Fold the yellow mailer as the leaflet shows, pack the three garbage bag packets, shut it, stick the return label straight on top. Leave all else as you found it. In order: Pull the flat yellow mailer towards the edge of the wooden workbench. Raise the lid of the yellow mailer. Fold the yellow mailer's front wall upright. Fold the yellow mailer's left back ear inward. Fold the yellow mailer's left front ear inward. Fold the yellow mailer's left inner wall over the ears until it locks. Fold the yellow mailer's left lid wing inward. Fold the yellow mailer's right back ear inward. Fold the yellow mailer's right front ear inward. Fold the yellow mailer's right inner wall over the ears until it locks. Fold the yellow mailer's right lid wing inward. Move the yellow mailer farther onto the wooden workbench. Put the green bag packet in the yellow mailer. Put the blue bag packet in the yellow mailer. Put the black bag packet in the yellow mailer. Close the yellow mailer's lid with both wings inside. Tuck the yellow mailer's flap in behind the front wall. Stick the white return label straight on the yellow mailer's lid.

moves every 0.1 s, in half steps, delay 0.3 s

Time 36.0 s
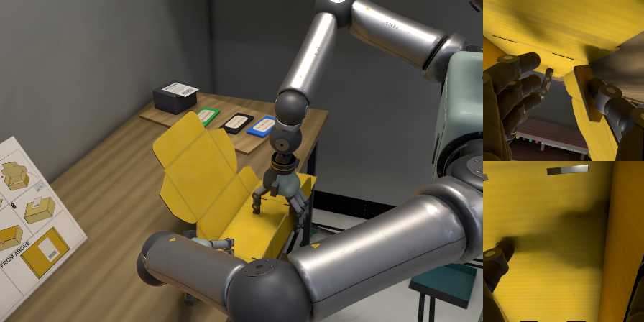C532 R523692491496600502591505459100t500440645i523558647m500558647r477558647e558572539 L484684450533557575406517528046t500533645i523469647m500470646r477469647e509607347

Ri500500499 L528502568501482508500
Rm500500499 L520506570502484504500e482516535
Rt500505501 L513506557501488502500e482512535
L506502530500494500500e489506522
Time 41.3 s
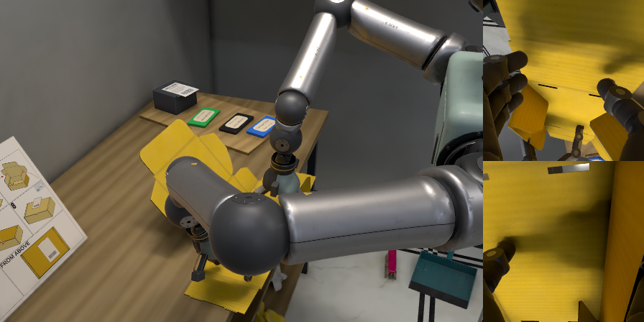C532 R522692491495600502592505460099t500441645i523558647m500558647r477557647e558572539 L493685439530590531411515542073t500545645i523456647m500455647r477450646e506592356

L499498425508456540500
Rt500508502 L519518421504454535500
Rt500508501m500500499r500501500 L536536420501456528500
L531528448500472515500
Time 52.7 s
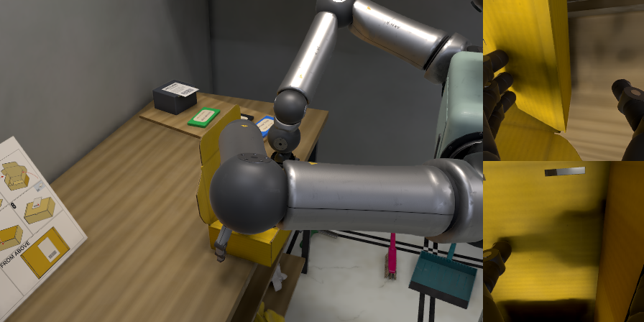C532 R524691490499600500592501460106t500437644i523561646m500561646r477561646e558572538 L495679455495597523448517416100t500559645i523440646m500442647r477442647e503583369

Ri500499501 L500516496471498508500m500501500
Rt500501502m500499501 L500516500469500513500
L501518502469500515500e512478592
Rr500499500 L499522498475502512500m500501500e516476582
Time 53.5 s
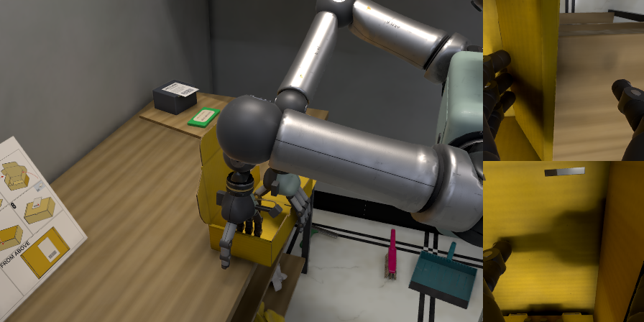C532 R524691490498600500592502460106t500437645i523561647m500561647r477561647e558572538 L496685453493598484459482411100t500560645i523443646m500442647r477442647e504578400

R508520510 L489498479
L492500481m500505501
Rt500502501i500501500 L495500487i500508501m500508501r500507501
Li500511502m500510502r500509502
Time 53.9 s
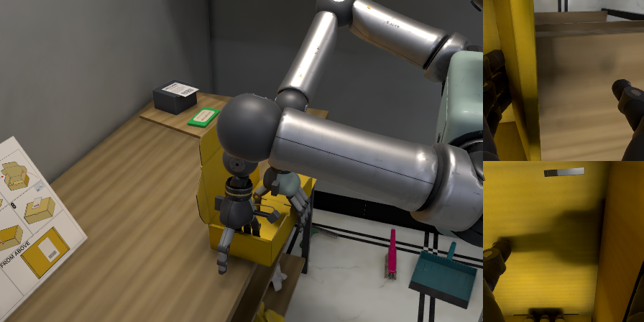C532 R524691491498600500592502461107t500437645i523560647m500561647r477561647e558572539 L494686450492598482459480411105t500560645i523437646m500437646r477438646e504578401

Li500512502m500511502r500510502
Rt500503501 Li500512502m500511502r500511502
L497500493i500512502m500511502r500511501
R509520511 L494498485i500512502m500511502r500511501
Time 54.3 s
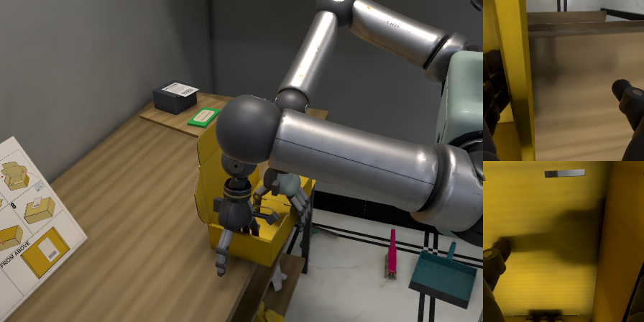C532 R524691491498600500592502461107t500436645i523561647m500561647r477561647e558572539 L493686449492598482459480411105t500560645i523437646m500437646r477437646e504578400

Ri500499500 L491498478
R509520511 L490498480i500511501m500510501r500510501
Rt500504501 L495498487498500501500i500511501m500510501
Rm500500499 L497504493
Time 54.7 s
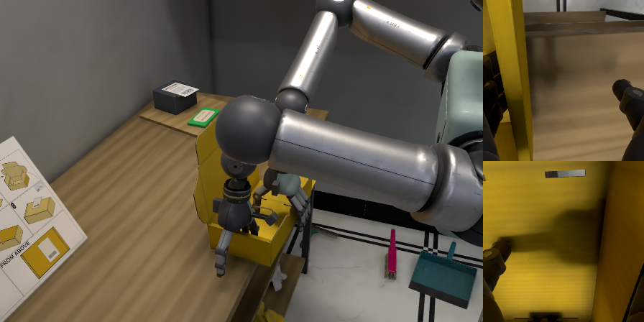C532 R524691491498600500592502462107t500436645i523562647m500561647r477561647e558572539 L493686448492598482459480411102t500560645i523440647m500441647r477441646e504578399

L497510493
Rt500504501 L497516493
Rt500505501m500501500 L497520493r500507501
L496518491i500508501m500507501r500506501
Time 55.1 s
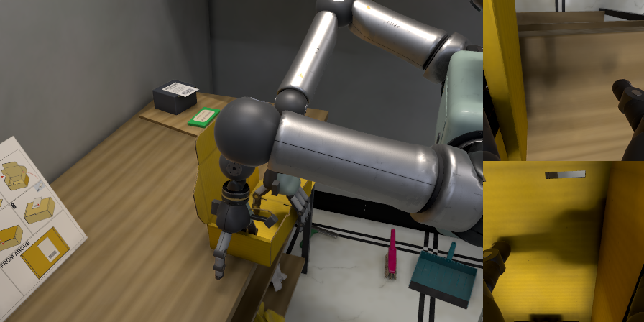C532 R524691491498600500592502462107t500436645i523561647m500560646r477561647e558572539 L493686447492598482459480411100t500560645i523443647m500443647r477443646e504578398

Li500507501m500506501r500505501
Lm500505501r500504501
Rt500506501 Li500506501
Rt500506502 Lm500504501r500503501
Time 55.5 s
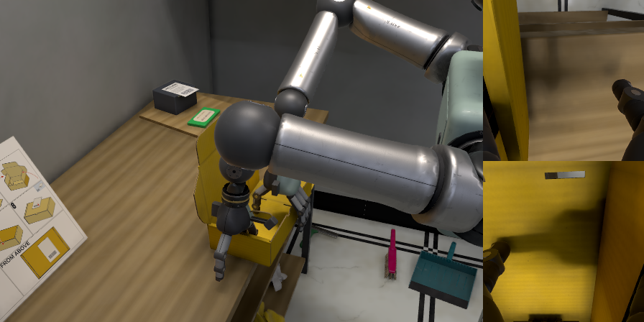C532 R524691491498600500592502462108t500436644i523561647m500561646r477561647e558572539 L493688447492598484459482411098t500560645i523444647m500444647r477445646e504579398

R509518511t500507502 Li500505501
L497512493m500504501r500503501
L502508504i500505501m500504501r500502501
Rt500508502 L507502517m500503501
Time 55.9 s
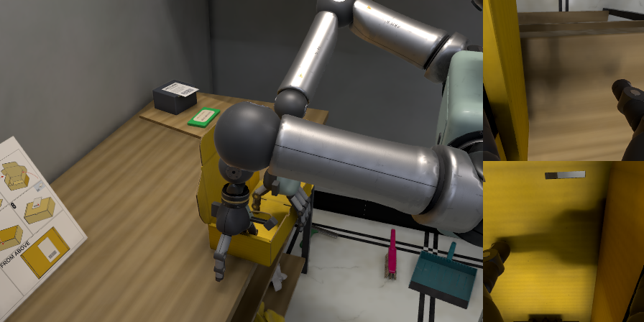C532 R524691491498600500592502462108t500436644i523561647m500562646r477561647e558572539 L493688447492598484459482411098t500560645i523444646m500444646r477444646e503579397

L506472521496498502500i500503501r500500501
L503438518500500500500i500500501m500499501e513458505
Rt500508503 L500416511504500498500i500496500m500496500r500497500e519436492
R509518507t500508503m500499501 L500418504506500498500i500495499m500496499r500497499e521434483
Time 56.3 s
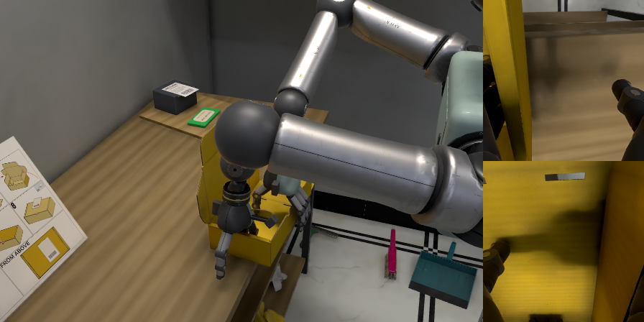C532 R524691491498600500592502461108t500436644i523561647m500562646r477561647e558572539 L493687449492598483459481411095t500560645i523447647m500447647r477447647e504579399

L490438487506500498500e513454469
L480464467503500497500m500498499e503478455
Rt500509502 L484482472
hold
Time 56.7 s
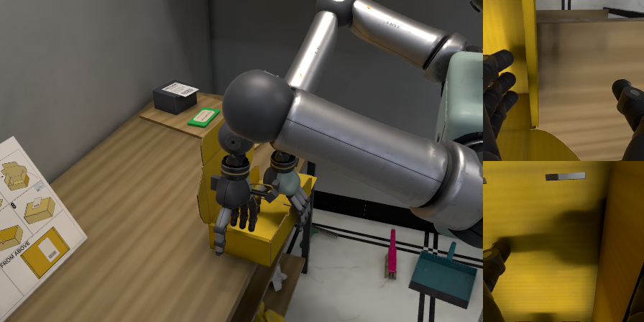C532 R524691491498600500592502461108t500436645i523561647m500562646r477561647e558572539 L493672451493599486459484410098t500560645i523445647m500444647r477444647e507567397

Rt500509502 L501500502500500500500
hold
Rm500500499
L502510504
